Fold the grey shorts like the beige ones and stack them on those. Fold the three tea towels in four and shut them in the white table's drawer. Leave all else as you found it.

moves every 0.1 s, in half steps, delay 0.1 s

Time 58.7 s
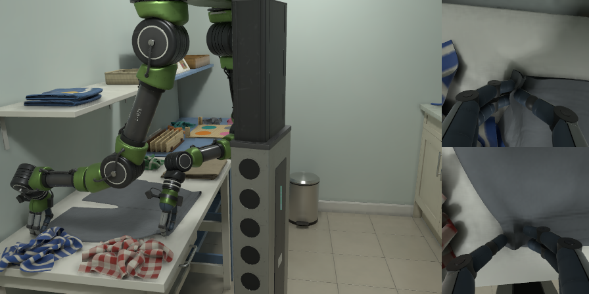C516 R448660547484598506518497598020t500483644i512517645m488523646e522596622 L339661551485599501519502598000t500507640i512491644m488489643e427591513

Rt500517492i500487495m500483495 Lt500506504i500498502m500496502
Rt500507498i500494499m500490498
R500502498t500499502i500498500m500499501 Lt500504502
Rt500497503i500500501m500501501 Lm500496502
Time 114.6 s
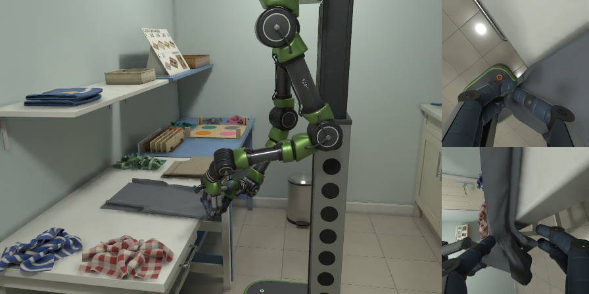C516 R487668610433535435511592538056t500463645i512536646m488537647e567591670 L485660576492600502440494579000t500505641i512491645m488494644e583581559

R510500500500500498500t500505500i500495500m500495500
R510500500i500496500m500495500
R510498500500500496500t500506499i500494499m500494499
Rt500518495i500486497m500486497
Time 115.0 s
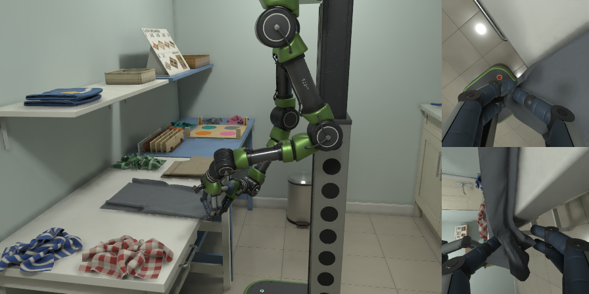C516 R488669610433535435512592538042t500471645i512530646m488531646e569591671 L485660576492600502440494579000t500505641i512491645m488494644e583581559

R504496502500498496500t500527490i500480494m500480494
R504496502t500522491i500482495m500482495
R504494502t500513495i500488497m500487497
R502494502500500498500t500504501i500495500m500495500
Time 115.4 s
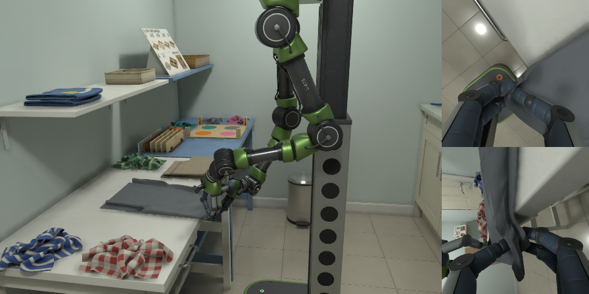C516 R489668610434537434513592538002t500493638i512512642m488513642e571591672 L485660576492600502440493579000t500505641i512491645m488494644e583581558

R502494502500500496500t500501502i500498501m500498501
R500494502t500501502i500498501m500499501
R502494502t500502501i500496500m500497500
R502496502500500498500t500503500m500496500
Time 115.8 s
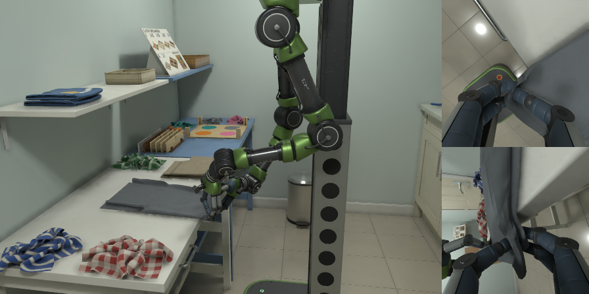C516 R489667611435538434515591538003t500493641i512513644m488513644e573590672 L485660576491600502440494579000t500505641i512491645m488494644e583581559

R502496502502500496500t500506498i500494498m500494498
R502496502t500510496i500490497m500490497
R502494502t500509496m500491497
R500496502500500498500t500508497i500492497m500492497
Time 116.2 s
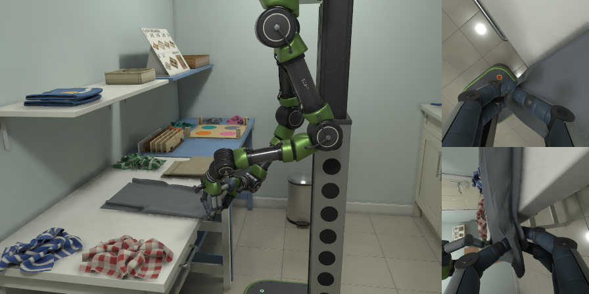C516 R490666611436539434517591538001t500494641i512512645m488512644e575590673 L485660576492600502440494579000t500505641i512491645m488494644e583581559

Rt500506498i500493498m500494498
R500498500t500504499i500495499m500495499
Rt500506498i500493498m500494498
Rt500514493i500486494m500487495
Rt500518490i500483492m500484493
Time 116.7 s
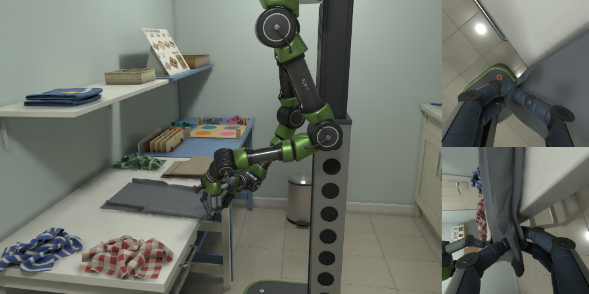C516 R490666611436540434517591538001t500493642i512512645m488512645e575590673 L485660576492600502440494579000t500505641i512491645m488494644e583581559

Rt500518490
Rm500484493
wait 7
R500488500502500498500 L500492500
R500474500506502494500 L498484500
R500454502512504488500 L496472500
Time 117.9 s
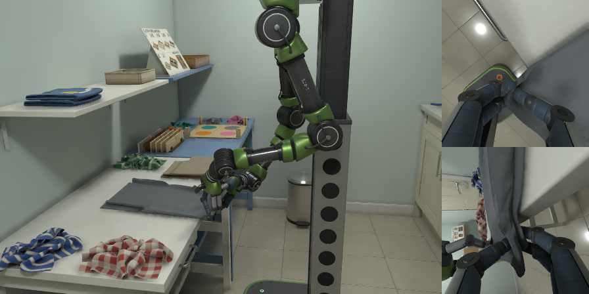C516 R490665611436541434518590539000t500494642i512511645m488511645e578590674 L485659576491600502440493579000t500505641i512491645m488494644e583581558

R498438502516506484500 L494462502
R494430502517506481500 L490456502
R486430502517506481500 L482454505
R472434505517508481500i500483492 L470452505
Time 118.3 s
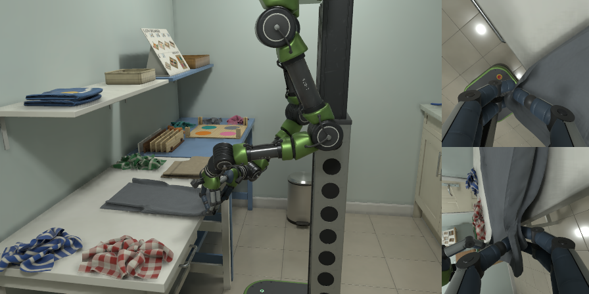C516 R489656611439552440527584546000t500494642i512511645m488511645e589586680 L484653576491600502440493580000t500505641i512491645m488494644e583581558

R460438507519508479500 L460452505
R454442507519508479500 L454452505
R450442509519510479500 L452452505
R450444509519510481500 L452452507
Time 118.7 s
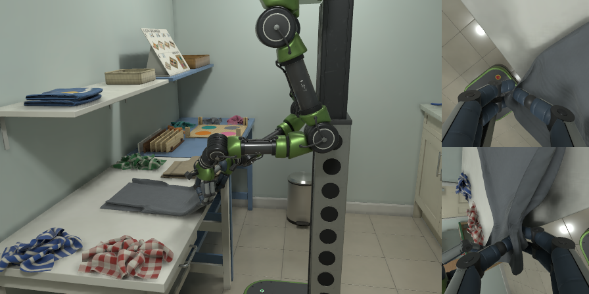C516 R483646612444566449539575554000t500494642i512511645m488511645e592585681 L477645577492600502440494579000t500505641i512491645m488494644e577584558

R450444509517510481500 L454452507500502502500
R452446509517508481500 L454452507
R450446509517508481500 L454452507500500504500
R450446509517508481500 L452450507500500506500
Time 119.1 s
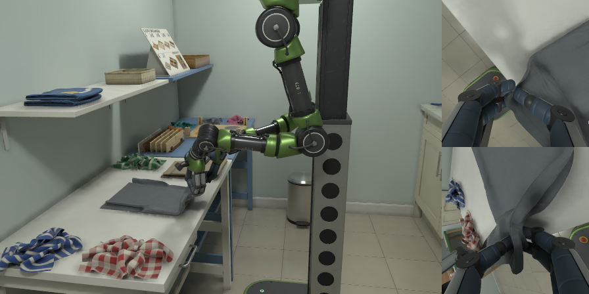C516 R475637614450576459549564559000t500495642i512511645m488511645e588587679 L469637578491600502440493580000t500505641i512491645m488494644e570587558

R450448509517510481500 L452448507502500506500
R456456509516508484500 L456454505502500506500
R464464509514508486500 L466464505
R478478509 L480476503500500504500
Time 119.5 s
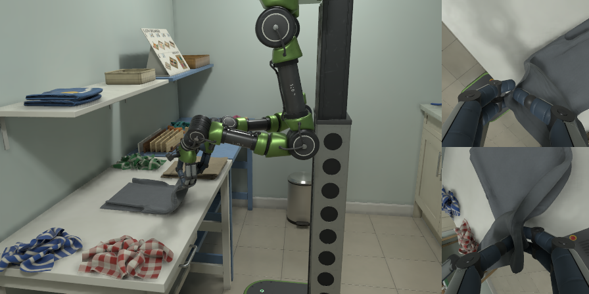C516 R466629615456584469557553562000t500495642i512511645m488512645e580589675 L461629580488599503440490580000t500505641i512491645m488494644e563589558

hold
hold
R504498502 L502498498
hold
